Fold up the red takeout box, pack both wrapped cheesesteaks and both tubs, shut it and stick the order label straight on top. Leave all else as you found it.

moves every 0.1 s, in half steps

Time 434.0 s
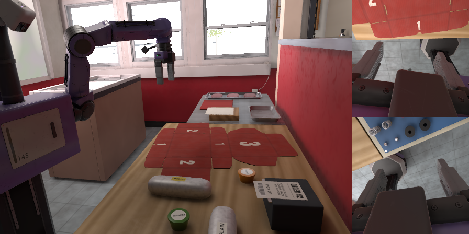C517 R424539308500600500457500410094e350510337 L487539520500600500457500410094e414492479

hold
hold
Re497496497 L500502500e500494497
R500502500e494492492 Le502488496
Re491488489 Le502482493
Re490486488 Le504476492
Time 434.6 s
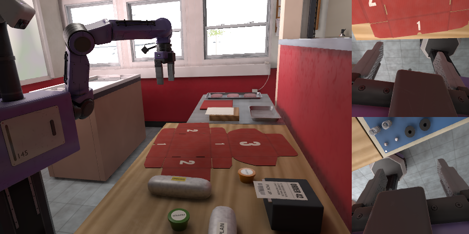C517 R424539308500600500457500410094e349509336 L487539520500600500457500410094e415490478

Re488482486 Le504472489
Re487480485 Le505466488
Re486476483 Le505464488
Re486476483 Le507460489
Re489474483 Le508460488
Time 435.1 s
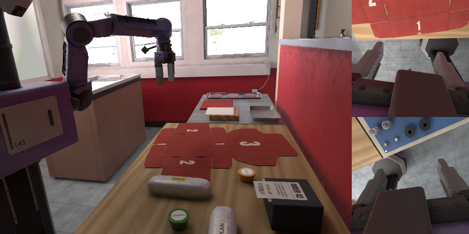C517 R424539308500600500457500410094e346503333 L487539520500600500457500410094e416482476

Re489474483 Le509460489
Re490474485 Le509460489
Re490474485 Le511462491
Re491476487 Le509464492
R500498500e494478490 Le509468492
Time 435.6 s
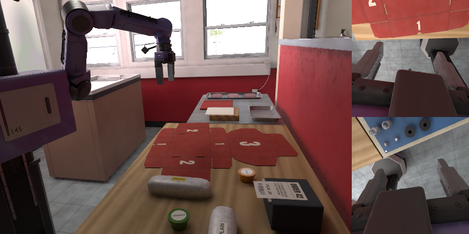C517 R424539308500600500457500410094e344497329 L487539520500600500457500410094e418473473

Re495482491 L500498500e508474494
Re495484494 Le506478495
hold
Re497492497 Le502490499
hold
